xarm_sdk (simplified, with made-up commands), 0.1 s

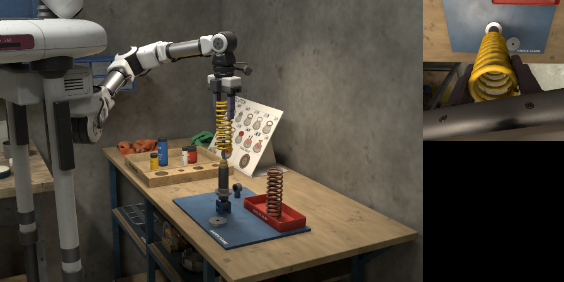R 663 -146 348, 2 0 -100, 1 -100 0, 52. Camera -361 -1325 675, 61 75 -26, 77 -64 0
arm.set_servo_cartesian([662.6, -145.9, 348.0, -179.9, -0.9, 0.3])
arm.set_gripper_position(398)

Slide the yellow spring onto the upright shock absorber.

arm.set_servo_cartesian([663.3, -145.1, 293.0, -179.9, -0.8, 0.3])
arm.set_gripper_position(321)
